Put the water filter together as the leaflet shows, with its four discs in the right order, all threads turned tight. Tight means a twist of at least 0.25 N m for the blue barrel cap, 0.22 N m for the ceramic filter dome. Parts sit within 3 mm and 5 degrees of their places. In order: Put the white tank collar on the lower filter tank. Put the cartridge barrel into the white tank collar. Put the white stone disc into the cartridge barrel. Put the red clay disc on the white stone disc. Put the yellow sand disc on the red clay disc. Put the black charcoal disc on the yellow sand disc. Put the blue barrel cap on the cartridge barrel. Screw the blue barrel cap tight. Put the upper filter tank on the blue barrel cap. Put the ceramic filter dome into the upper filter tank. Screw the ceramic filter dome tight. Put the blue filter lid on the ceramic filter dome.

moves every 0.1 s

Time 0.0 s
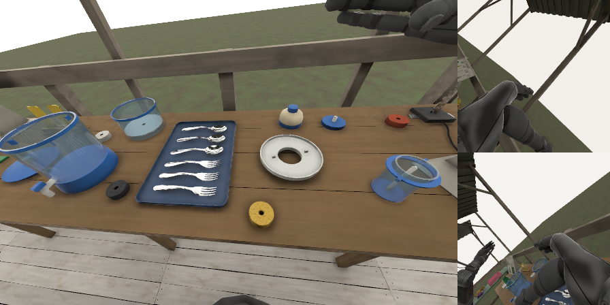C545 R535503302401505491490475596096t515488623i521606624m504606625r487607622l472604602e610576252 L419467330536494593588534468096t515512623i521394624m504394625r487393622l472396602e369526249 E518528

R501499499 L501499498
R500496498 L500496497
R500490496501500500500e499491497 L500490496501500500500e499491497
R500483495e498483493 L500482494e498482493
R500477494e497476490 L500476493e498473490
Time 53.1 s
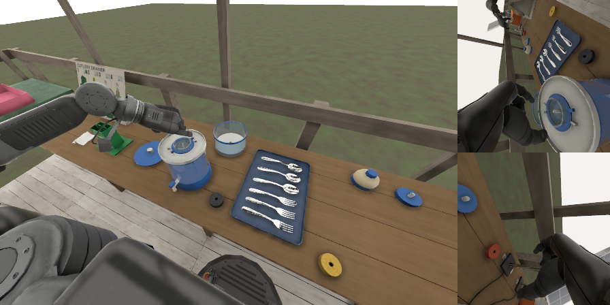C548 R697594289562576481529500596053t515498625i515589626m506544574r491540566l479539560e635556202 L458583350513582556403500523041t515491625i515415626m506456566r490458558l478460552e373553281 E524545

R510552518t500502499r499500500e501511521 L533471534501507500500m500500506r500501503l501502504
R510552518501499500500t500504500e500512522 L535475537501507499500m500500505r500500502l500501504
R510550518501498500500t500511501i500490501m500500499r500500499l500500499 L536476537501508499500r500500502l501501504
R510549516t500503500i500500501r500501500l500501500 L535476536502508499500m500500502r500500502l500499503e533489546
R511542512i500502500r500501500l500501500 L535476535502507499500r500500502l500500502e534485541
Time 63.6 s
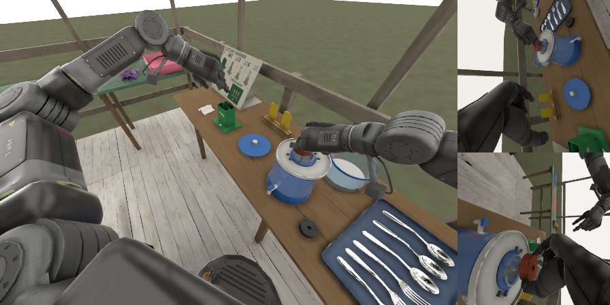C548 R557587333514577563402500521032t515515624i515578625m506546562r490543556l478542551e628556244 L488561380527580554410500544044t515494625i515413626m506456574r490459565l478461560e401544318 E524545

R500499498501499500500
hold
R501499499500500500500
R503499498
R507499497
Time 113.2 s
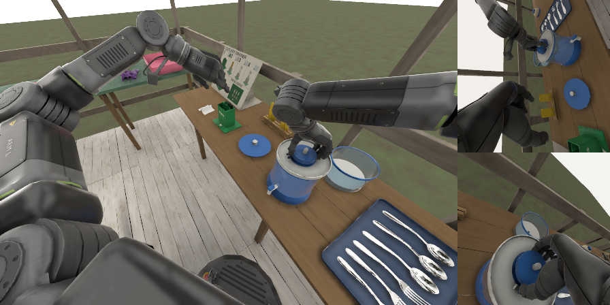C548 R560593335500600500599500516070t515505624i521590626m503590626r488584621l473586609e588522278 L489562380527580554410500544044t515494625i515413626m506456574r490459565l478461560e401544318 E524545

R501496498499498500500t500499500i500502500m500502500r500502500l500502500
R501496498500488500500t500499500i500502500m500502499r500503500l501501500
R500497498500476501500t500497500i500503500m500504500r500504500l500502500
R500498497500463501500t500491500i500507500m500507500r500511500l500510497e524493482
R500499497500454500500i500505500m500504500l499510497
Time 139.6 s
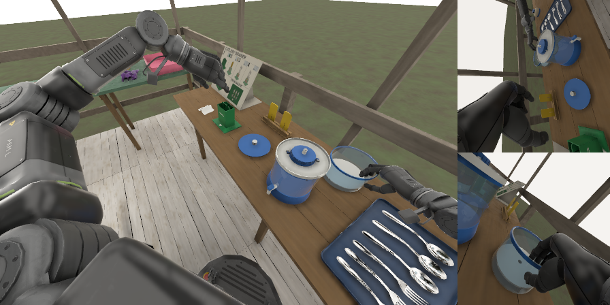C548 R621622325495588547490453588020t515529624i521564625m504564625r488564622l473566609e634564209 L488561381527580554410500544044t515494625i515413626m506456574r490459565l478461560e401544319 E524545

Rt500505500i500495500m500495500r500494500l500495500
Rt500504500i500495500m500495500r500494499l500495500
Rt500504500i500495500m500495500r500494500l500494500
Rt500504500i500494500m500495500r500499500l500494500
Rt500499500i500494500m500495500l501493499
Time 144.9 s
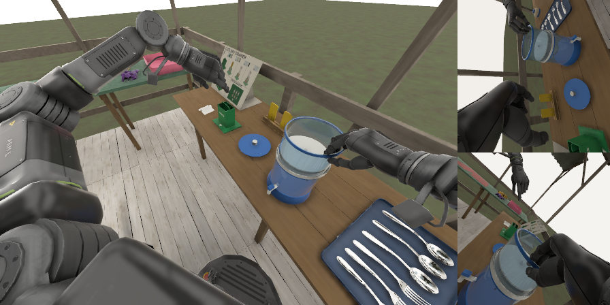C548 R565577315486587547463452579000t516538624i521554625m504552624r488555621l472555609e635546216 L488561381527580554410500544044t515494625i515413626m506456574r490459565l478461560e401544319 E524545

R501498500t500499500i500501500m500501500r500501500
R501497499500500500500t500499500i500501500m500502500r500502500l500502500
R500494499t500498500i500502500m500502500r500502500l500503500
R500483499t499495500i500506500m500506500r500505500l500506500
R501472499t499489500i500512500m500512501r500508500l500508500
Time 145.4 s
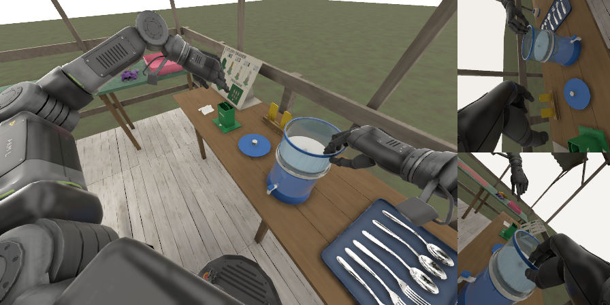C548 R565574315486587546463452580007t516534624i521557626m504555624r488558622l472560609e635545216 L488561381527580554410500544044t515494625i515413626m506456574r490459565l478461560e401544319 E524545

R511469497498502499500t499485500i500515500m500512501r500514500l500512500
R523477494495504499500t500490500m500513501
R536494490491506498500m500508500r500507500l500509500
R544512488489507497500e500501476
R548521488489508497500r500501500
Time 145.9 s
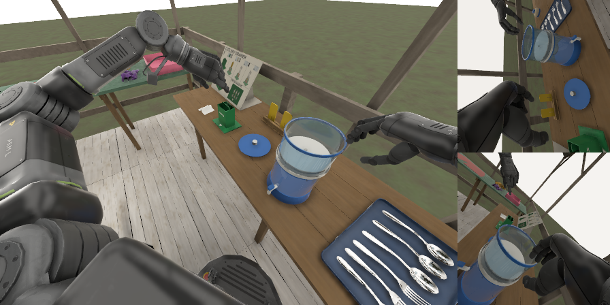C548 R576567312491591539467460586036t515521624i521572626m504572625r488572622l472573609e635542208 L488561381527580554410500544044t515494625i515413626m506456574r490459565l478461560e401544319 E524545

R546521489490508497500
R538518490491506498500
R528513493493505498500
R515506496
hold
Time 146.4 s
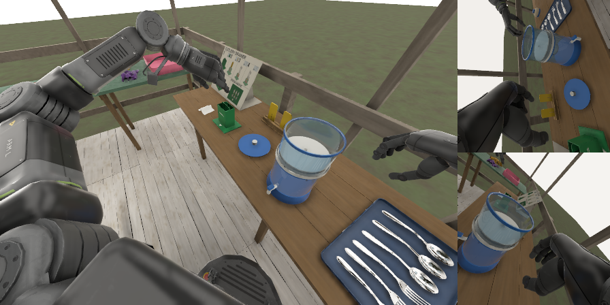C548 R595576307498597526476474594036t515521624i521572626m504572625r487573622l472575609e634545201 L488561381527580554410500544044t515494625i515413626m506456574r490459565l478461560e401544319 E524545

R500500499
hold
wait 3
Rt500497501i500505501m500502501r500499500
Rt499487502i501516502m501511502r501487493l501494499
Rt500476501i502523501m501522502r502470475l504478490
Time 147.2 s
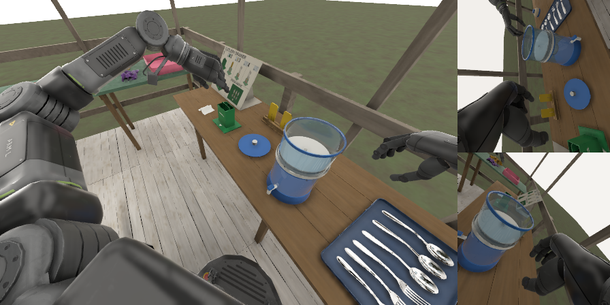C548 R595576307498597526476475594041t515519625i521575626m504574626r488572621l472575609e634545201 L488561381527580554410500544044t515494625i515413626m506456574r490459565l478461560e401544319 E524545

Rt500473498i502526497m502528499r502470456l507464469
Rt500480497i502518497m502523498r502484459l505474458
Rt500490497r501496475l501489464
Rl500499484
Rr500500494l501500494
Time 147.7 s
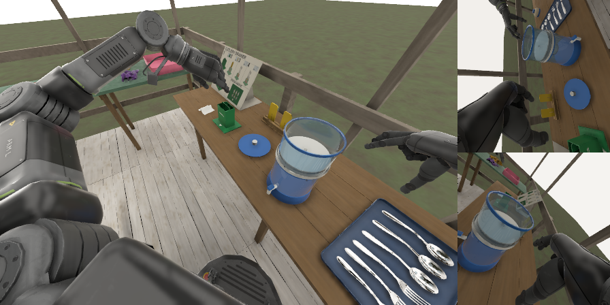C548 R595576307498597526476475594096t515489623i524606624m506606626r490539571l478539564e634545201 L488561381527580554410500544044t515494625i515413626m506456574r490459565l478461560e401544319 E524545

Rr500501496l501500497
Rl500500498
Rl500500499
R506501495499501500500t500511502i500491501m500494500
R516504487499504500500t500517502i500485501m500489500
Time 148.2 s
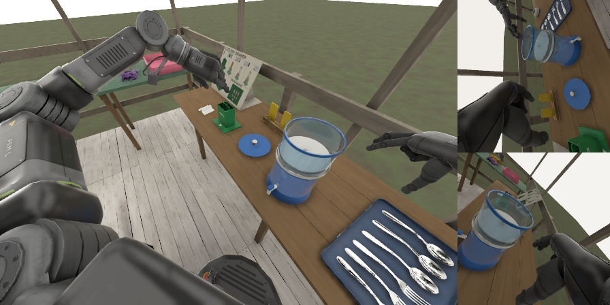C548 R596577307498597525477475594096t515490623i524603625m506605625r490540566l479539560e634545201 L488562381527580554410500544044t515494625i515413626m506456574r490459565l478461560e401544319 E524545

R527508477498507501500t500516501i500486501m500488500
R535511469498509501500t500511500i500488500m500488500
R541513465497511501500t500510500i500488500m500488500
R543514464497511501500t500507500i500496500m500488500
R542514465497511501500t500505500i500495500m500495500
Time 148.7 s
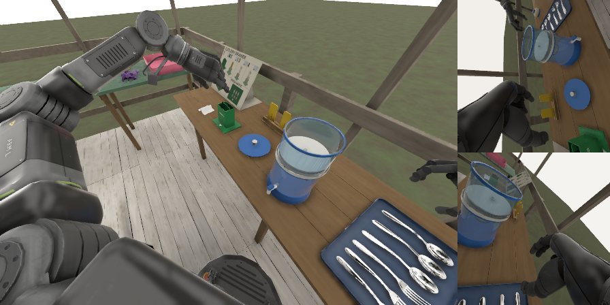C548 R616583290501598521494479598056t515512625i524583626m506583625r490540566l479539560e630552183 L488561381527580554410500544044t515494625i515413626m506456574r490459565l478461560e401544319 E524545

R542514465497511501500m500495500
R542513466497511501500t500504500m500498500r500500499e484513470
R542514466497511501500t500500499m500498500e484513473
R542513466497511501500t500505499i500497499m500497499e484513475
R542514465496512501500t500499500i499500500m500499500e485511478
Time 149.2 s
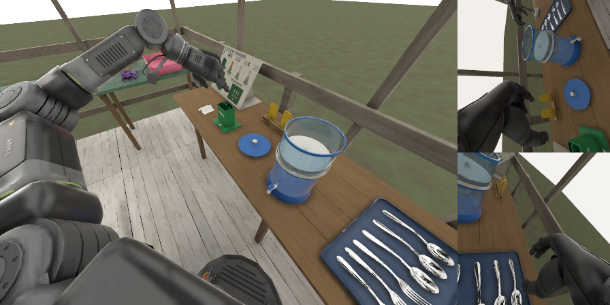C548 R635590274502599517512483598049t515515624i524579625m506580625r490540566l479539560e622558167 L488561381527580554410500544044t515494625i515413626m506456574r490459565l478461560e401544319 E524545

R542514466496511501500i500501500
R542514466497511501500
R543514465497511501500
R542514465497511501500
R542513465497511501500e494504494
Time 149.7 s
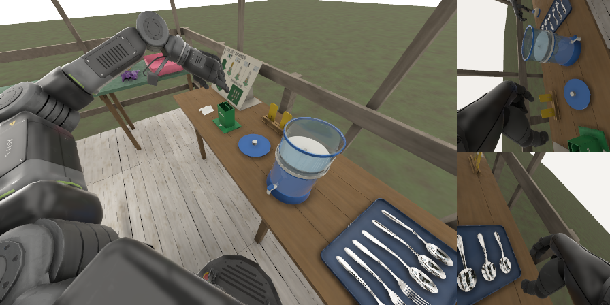C548 R659598255502599510533489594051t515514624i524580625m506580625r490540566l479539560e617561159 L488562381527580554410500544044t515494625i515413626m506456574r490459565l478461560e401544319 E524545

R542513466497511501500e495506495
R542514466497512501500
R542514466496512501500
R542514466496511501500
R542513467497511501500
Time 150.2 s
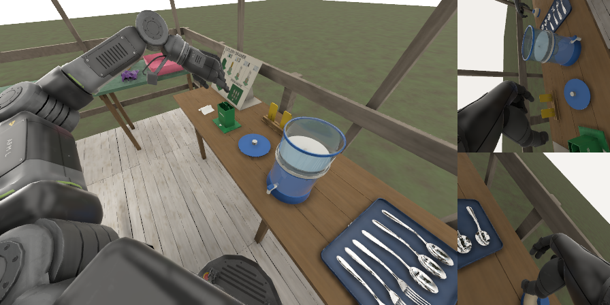C548 R681606237501600505551496586051t515514624i524580625m506580625r490540566l479539560e616562158 L488561381527579554410500544044t515494625i515413626m506456574r490459565l478461560e401544319 E524545

R542514466497511500500e506500507
R542513466497511500500e508499509
R538514470497510500500e509499511
R531517475497509500500
R521520483498506500500
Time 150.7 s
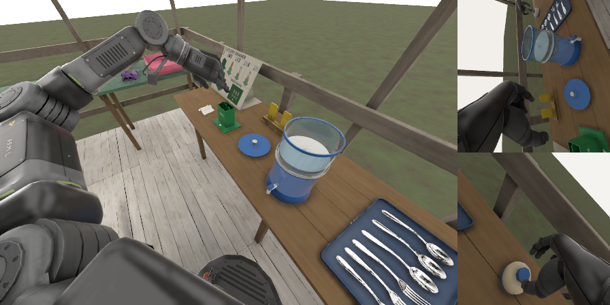C548 R698613223500600500564500577051t515514624i524580625m506580625r490540566l479539560e619561162 L488561381527580554410500544044t515494625i515413626m506456574r490459565l478461560e400544319 E524545

R510523491
R503519497
hold
R499501501
hold
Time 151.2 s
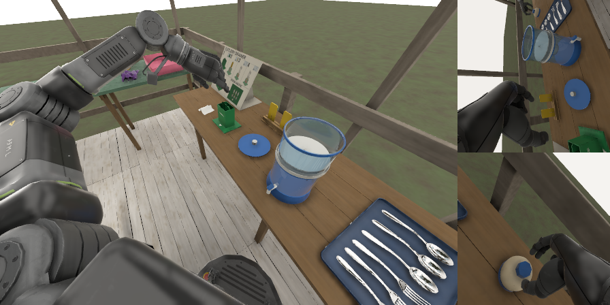C548 R701620220500600500566500575051t515514624i524580625m506580625r490540566l479539560e620561164 L488561381527580554410500544044t515494625i515413626m506456574r490459565l478461560e400544319 E524545

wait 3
R499498502
hold
hold
R499499501
hold
hold
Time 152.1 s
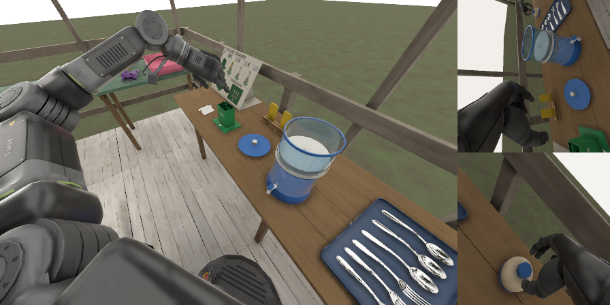C548 R701620221500600500566500575051t515514624i524580625m506580625r490540566l479539560e620561164 L488561381527580554410500544044t515494625i515413626m506456574r490459565l478461560e400544319 E524545

R499507500
R499515500
R499518500
R499515501
R499508501
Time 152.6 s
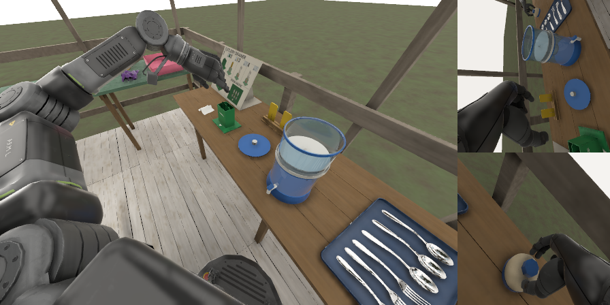C548 R701628221500600500566500575051t515514624i524580625m506580625r490540566l479539560e621561165 L488561381527580554410500544044t515494625i515413626m506456574r490459565l478461560e400544319 E524545

hold
hold
Rt500503500i500497500m500497500
R500499500t500508500i500492500m500491500
Rt500512500i500488500m500488500
Rt500511500i500488500m500487500
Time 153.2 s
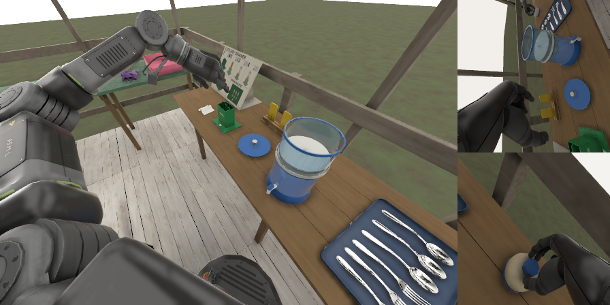C548 R701628221500600500566500575034t515522625i524570625m506571626r490540566l479539560e621561166 L488561381527580554410500544044t515494625i515413626m506456574r490459565l478461560e400544319 E524545

Ri500488500m500500499
Rt501506498i499500499m500498498l500501499
Rt501514496i499497498m500495497r500500497l500500498
Rt502517495i498496498m500493498l501500497
R499496501t501512497m500495499r500500497l501500497
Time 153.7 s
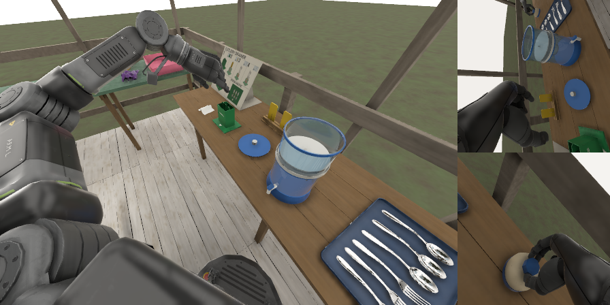C548 R701628221500600500566500575029t515525624i523568625m506569624r490540563l479539557e621561166 L488561381527580554410500544044t515494625i515413626m506456574r490459565l478461560e400544319 E524545

R499484501t501513497i499492498m500493498r500500497
R497471503m500492498r500500497l501500498
R488464509500495500500t501515497i499490498m499491498r500500497l500500498
R477463516500489500500t501516496r500500497l500500498
R468468523500484500500t501519495i499490498m500491497l500500498e493505492
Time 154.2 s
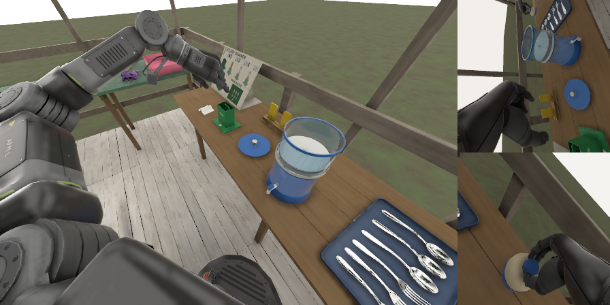C548 R695614225500600500558500581028t515524624i523567625m506567625r491540559l479539554e619560162 L488561381527580554410500544044t515494625i515413626m506456574r490459565l478461560e400544319 E524545

R463473528500482500500t501520494i499490497m500491496r500501498l500501498
R461475530500480500500
R460476530500480500500l500501499
R459476530500480501500r499501499l500501499
R459476530500480501500
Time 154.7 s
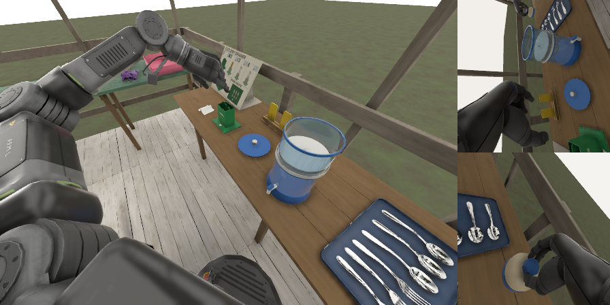C548 R676602239501600500528500596028t515525624i524567625m506567625r490541557l478541552e618561160 L488561381527580554410500544044t515494625i515413626m506456574r490459565l478461560e400544319 E524545

R459475530500480501500e505500507
R460476530500480501500t501520495r500502499l500501499
R460475530500480500500
R460476530500480500500
R460476530500481501500
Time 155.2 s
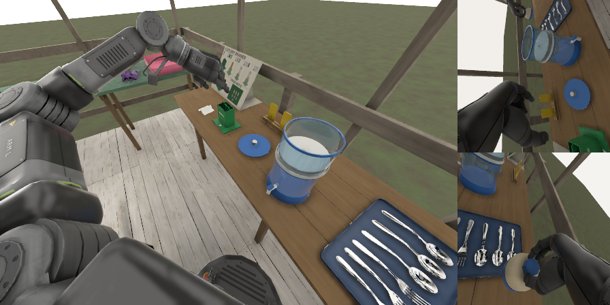C548 R658592253501600500497500600028t515524624i524567625m506567625r490543556l478542551e621559165 L488561381527580554410500544044t515494625i515413626m506456574r490459565l478461560e400544319 E524545

R460476530500480501500
R460476529500480501500
R460476529500480500500
R460476529500481500500
R460476529501481501500
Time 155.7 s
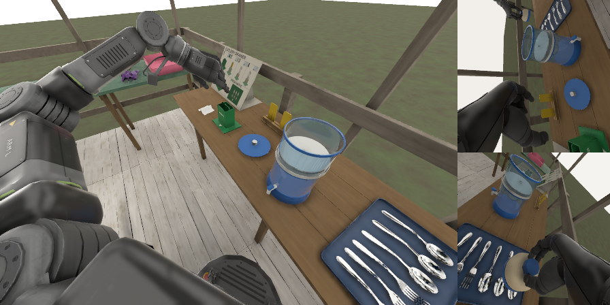C548 R638581267501600500463501593028t515524624i524567625m506567625r490543556l478542551e628554176 L488562381527580554410500544044t515494625i515413626m506456574r490459565l478461560e400544319 E524545

R460476529500480501500
R460476529500480500500
R460476529500480500500
R460476529500481501500e508480539
R461476529500481501500e506479541
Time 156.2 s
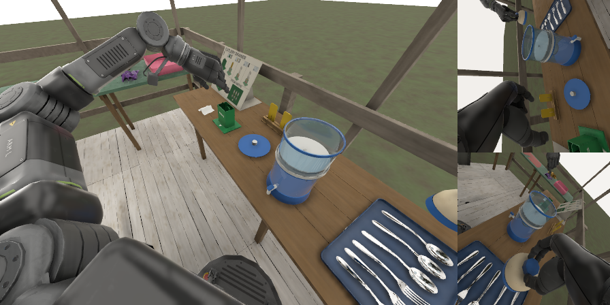C548 R616568283500600499431500572028t515524624i524567625m506567625r490543556l478542551e633546194 L488562381527580554410500544044t515494625i515413626m506456574r490459565l478461560e401544319 E524545

R460476529501481500500e503476543
R460477528500480500500
R460476528500480500500
R460478529500480500500
R461480531501481500500
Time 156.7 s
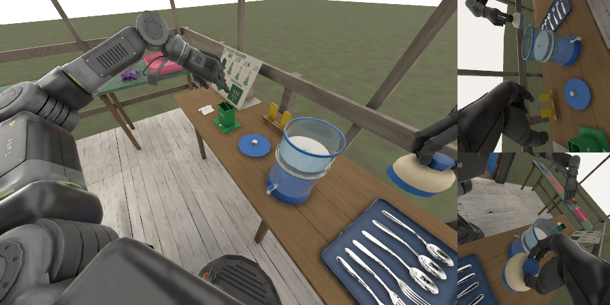C548 R598558296501600500412501547028t515524624i524567625m506567625r490543556l478542551e633535217 L488562381527580554410500544044t515494625i515413626m506456574r490459565l478461560e401544319 E524545

R461483532500481501500e487483551
R462486533500481501500e482482554
R462489534500480500500e478485554
R463491535501481500500e474489555
R463493535501481500500e469492556
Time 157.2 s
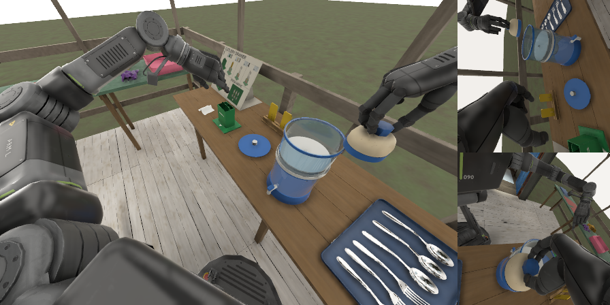C548 R577551316500600500401500512028t515524624i524567625m506567625r490543556l478542551e623527244 L488562381527580554410500544044t515494625i515413626m506456574r490459565l478461560e401544318 E524545

R463495537501480500500e463494556
R463496537501481500500e458496554
R466498535500482500500e453497551
R474506526500486500500e462501538
R483513517501491500500
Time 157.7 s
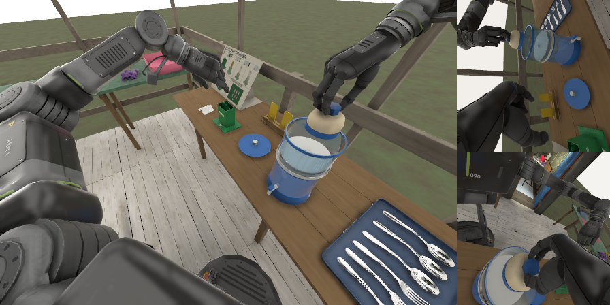C548 R561551331500600499401500483028t514524624i524567625m506567625r490543556l478542551e603525269 L488562380527580554410500544044t515494625i515413626m506456574r490459565l478461560e401544318 E524545

R493522507501496500500
R499527501
R501529498m500490496
R501529498
R500527498
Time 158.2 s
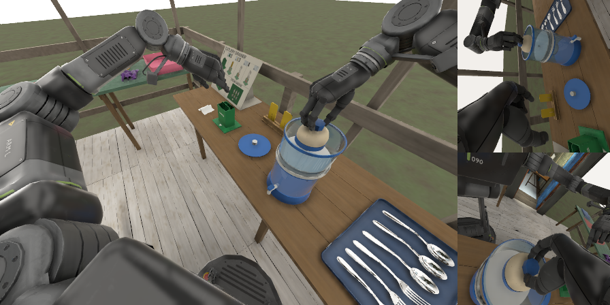C548 R559567334500600500402500479028t514524624i524567625m506567624r490543556l478542551e604533271 L488561380527580554410500544044t515494625i515413626m506456574r490459565l478461560e401544318 E524545

R500523499500499500500e503510501
R500513499500497500500e499503501
R500504498500494500500
R501499498501493500500
R501498498500493500500
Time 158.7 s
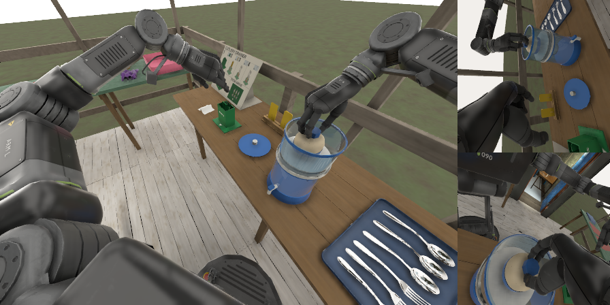C548 R559572334500600500404500472028t514524624i524567625m506567624r490543556l478542551e604535272 L488561380527580554410500544044t515494625i515413626m506456574r490459565l478461560e401544318 E524545

R501498498500495500500
hold
hold
hold
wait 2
R501499496
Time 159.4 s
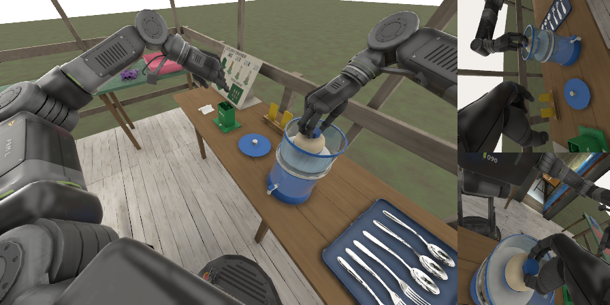C548 R559572334500600500405500469028t514524624i524567625m506567624r490543556l478542551e603535273 L488561380527580554410500544044t515494625i515413626m506456574r490459565l478461560e401544318 E524545

hold
hold
hold
R501498499
Rt503520495
R501501498
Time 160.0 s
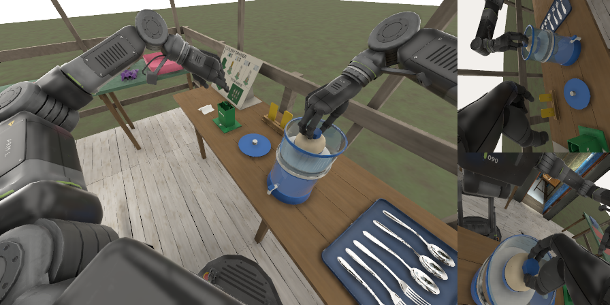C548 R559572333500600500405500469028t515524624i524567625m506567624r490543556l478542551e603535272 L488561380527580554410500544044t515494625i515413626m506456574r490459565l478461560e401544318 E524545

R502505498
R502509498
R502509499
R501507499500507501500
R500502498500520501500
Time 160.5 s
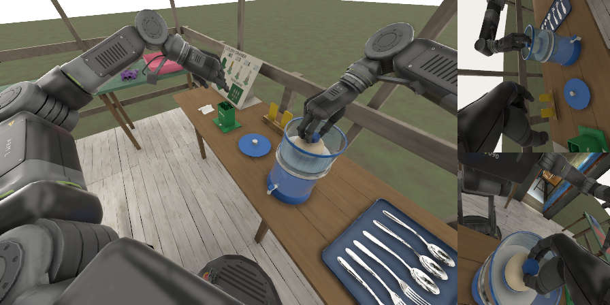C548 R560576333500600500404500471028t515524624i524567625m506567624r490543556l478542551e605538272 L488561380527580554410500544044t515494625i515413626m506456574r490459565l478461560e401544318 E524545

R501501498500535500500e526495474
R501501498500548500500
R500501498500554500500e529483460
R500501498501554500500
R500501499500551500500e511469469
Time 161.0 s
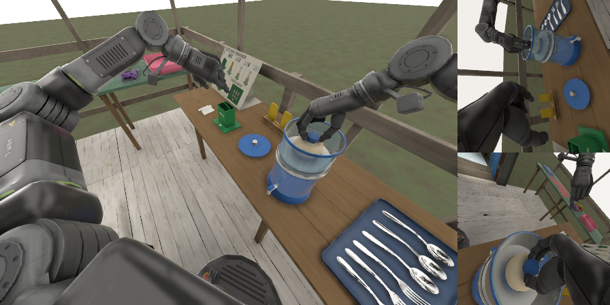C548 R560576334500600500412500547028t514524624i524567625m506567624r490543556l478542551e618532256 L488562380527580554410500544044t515494625i515413626m506456574r490459565l478461560e401544319 E524545

R500501499500548501500e499460477
R500501498500544501500
R500501498501543500500
R500501498500542500500e474454495
R500501498500541500500
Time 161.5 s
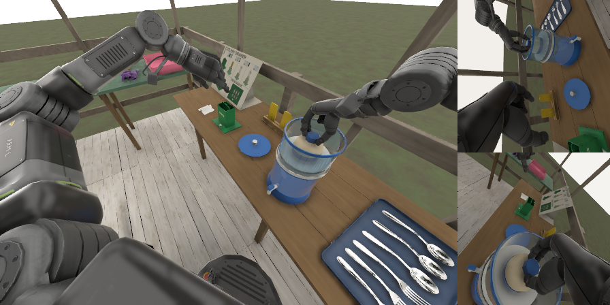C548 R560576334500600500470500596028t514524624i524566625m506567624r490543556l478542551e613511248 L488562381527580554410500544044t515494625i515413626m506456574r490459565l478461560e401544319 E524545

R500501498500543499500e466466508
R500501499500546499500e471482516
R500501499500550500500
R500501499500554500500
R500501499500557499500e460497533
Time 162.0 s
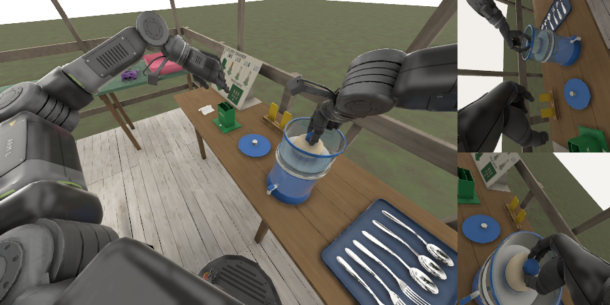C548 R560576334499600501550500587028t514524624i524566625m506567624r490543556l478542551e596500255 L488562381527580554410500544044t515494625i515413626m506456574r490459565l478461560e401544319 E524545

R500501499499558499500e471517540
R500501499499554500500e477524538
R501501499499545500500
R500501498500532499500t505520495m499489496
R500501498500517499500
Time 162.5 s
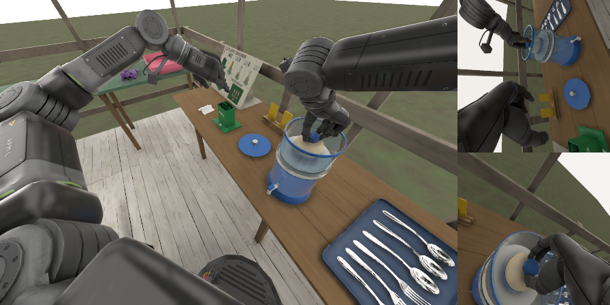C548 R560576334500600500597500522028t514524624i524566625m506567624r490543556l478542551e584506269 L489561380527580554410500544044t515494625i515413626m506456574r490459565l478461560e401544318 E524545

hold
hold
Rt502521494i498492498m501492498
Rt501517495i499493498m501494498
R501501499499500500500t500507498i500497499m500497499
R502500499499500501500t500499500i501500500m499500500
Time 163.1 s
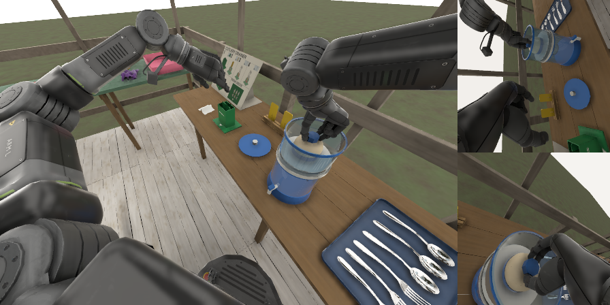C548 R560576334500600500598500517029t515523624i524567625m506567624r490543556l478542551e583506270 L489561380527580554410500544044t515494625i515413626m506456574r490459565l478461560e401544319 E524545

Rt500499500i500501500m499501500
R501499498500498500500t500499500i500502500m500502500
R501499498500488500500t500499500i499503500m500503500
R501499498500475500500t500496500i500506500m500506500r500500501l500500501
R501499498500461500500t500495500i500508501m500507501r500498504l500498504e528497481
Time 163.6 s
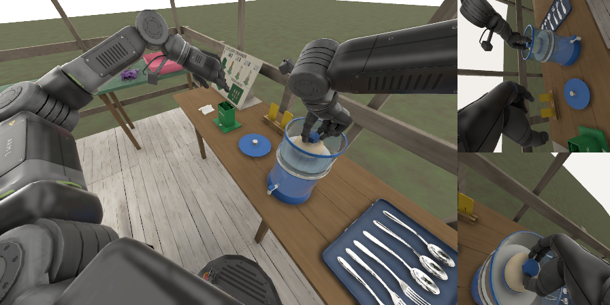C548 R561576334500600499592500540038t515519624i524572625m505572624r490543557l478542551e587506268 L489561380527580554410500544044t515494625i515413626m506456574r490459565l478461560e401544318 E524545

R500499499500451500500t500497500m501505501r500499503l500499503
R500498499500446501500m501503501r500498506l500499504e542506472
R500499499500445501500l500500503
R500498499501445501500r500500504l500500503
R500499499501444501500r500500502e539526476
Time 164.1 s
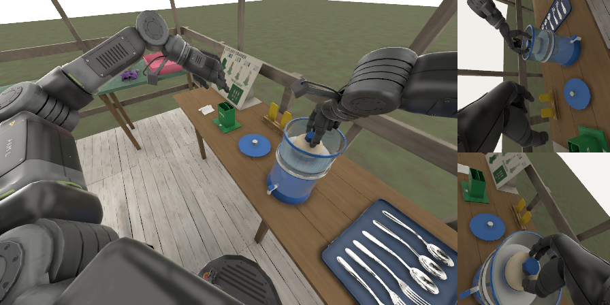C548 R560576334500600499522501598045t515517624i524576626m506576625r490541564l478540557e607511255 L489562380527580554410500544044t515494625i515413626m506456574r490459565l478461560e401544319 E524545

R500499499501448500500t500501500r500500502l501500502
R500498499501452501500r500500502l501499502
R500498499501455501500
R500499500501455501500r500500501e517550507
R500499499500454500500e511562517 Le500498500
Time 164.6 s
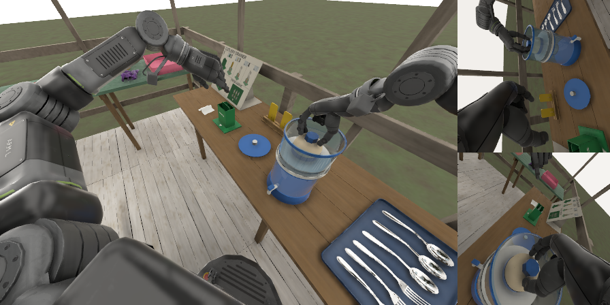C548 R559576334501600500442501582044t515517624i524576626m506576625r490540566l479540559e620528252 L488562381527580554410500544044t515494625i515413626m506456574r490459565l478461560e401544319 E524545

R502500498500451500500e500559524
R501500498500447500500
R500498499500445501500
R499500498500445500500
R499500498500452500500e469502534 Le501504502
